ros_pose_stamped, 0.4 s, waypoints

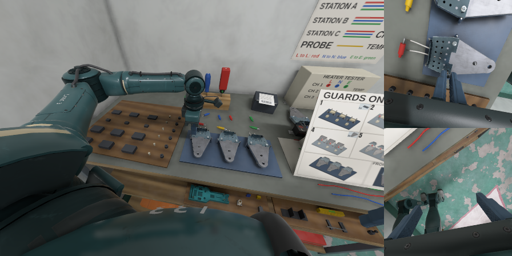R 346 -319 110, 0 0 -100, 0 -100 0, 110. L 444 223 71, 1 -1 -100, -94 -33 -1, 8. Base. Head 29 43. Camera 101 41 447, 64 36 -68, 49 -87 0
right_pose: {position: {x: 0.3459, y: -0.3195, z: 0.1096}, orientation: {x: 1.000, y: -0.001, z: 0.001, w: 0.000}}
right_gripper: {position: 0.1100}
left_pose: {position: {x: 0.4435, y: 0.2226, z: 0.0708}, orientation: {x: -0.815, y: 0.579, z: -0.007, w: 0.002}}
left_gripper: {position: 0.0078}
base: {forward: 0.0000, left: 0.0000, turn_left: 0.000}
head: {pan: 0.513, tilt: 0.751}

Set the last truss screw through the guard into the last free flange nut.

right_pose: {position: {x: 0.3460, y: -0.3196, z: 0.1097}, orientation: {x: 1.000, y: -0.001, z: 0.001, w: 0.000}}
left_pose: {position: {x: 0.4447, y: 0.2225, z: 0.0662}, orientation: {x: -0.815, y: 0.579, z: -0.007, w: 0.002}}
left_gripper: {position: 0.0000}
base: {forward: 0.0001, left: 0.0008, turn_left: 0.000}
